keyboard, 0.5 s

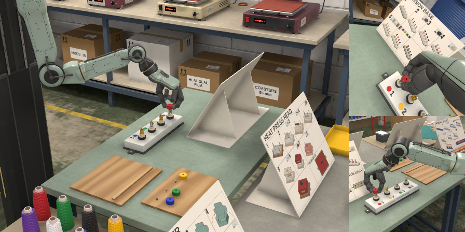R -36 887 1950, 0 100 1, 99 0 -13, 19, tips 19 37 148, 31 74 150, 8 75 150, -13 52 67. Base. Camera 988, -1 43 90, 100 2 0

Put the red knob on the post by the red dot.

> w2 e35 x15
